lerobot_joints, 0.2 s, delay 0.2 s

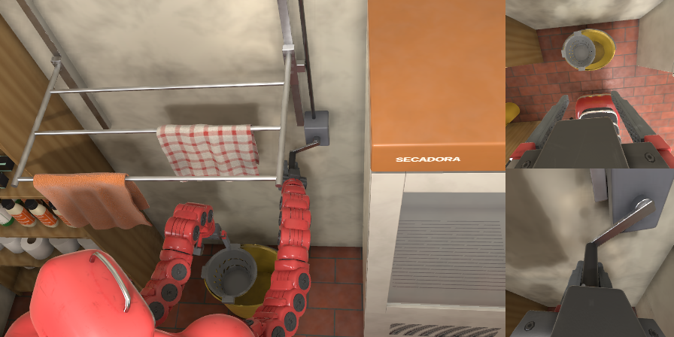R joints -14 12 19 16 48 -14 2, 825 -215 929, 87 15 -48, 0 -95 -30, 22. L joints 23 12 -30 13 -45 -34 9, 594 33 798, 0 0 -100, 0 -100 0, 80. Torso joints 717. Camera -85 -419 2384, 52 19 -84, 9 -98 -16
{"right_j1.pos": -13.6, "right_j2.pos": 11.5, "right_j3.pos": 19.2, "right_j4.pos": 16.0, "right_j5.pos": 47.7, "right_j6.pos": -14.3, "right_j7.pos": 2.1, "right_grip.pos": 27, "left_j1.pos": 22.6, "left_j2.pos": 12.0, "left_j3.pos": -29.5, "left_j4.pos": 13.5, "left_j5.pos": -45.4, "left_j6.pos": -34.5, "left_j7.pos": 8.8, "left_grip.pos": 100, "t1.pos": 717.5}

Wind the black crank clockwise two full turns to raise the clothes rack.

{"right_j1.pos": -14.1, "right_j2.pos": 13.2, "right_j3.pos": 24.1, "right_j4.pos": 18.6, "right_j5.pos": 51.9, "right_j6.pos": -18.9, "right_j7.pos": 12.3, "right_grip.pos": 19, "left_j1.pos": 21.5, "left_j2.pos": 11.9, "left_j3.pos": -29.1, "left_j4.pos": 13.9, "left_j5.pos": -45.3, "left_j6.pos": -34.6, "left_j7.pos": 8.3, "left_grip.pos": 100, "t1.pos": 718.5}
